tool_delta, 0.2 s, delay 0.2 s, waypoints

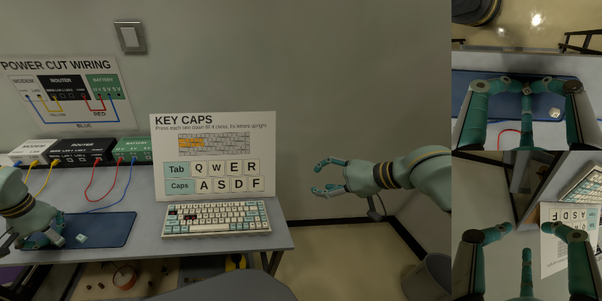R 285 404 382, -44 71 55, -84 -54 2, 56, tips 0 -36 147, 31 18 147, -31 18 146. L -491 528 271, 0 100 0, -81 0 -58, 15, tips 0 15 132, 14 -8 133, -14 -8 133. Base. Camera 535, 0 60 80, 100 0 0

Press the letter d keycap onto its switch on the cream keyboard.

R500500500500501500499t500500500i500500500m500500500 L515462440500500501485t500499499i497501499m503501499 B500500500
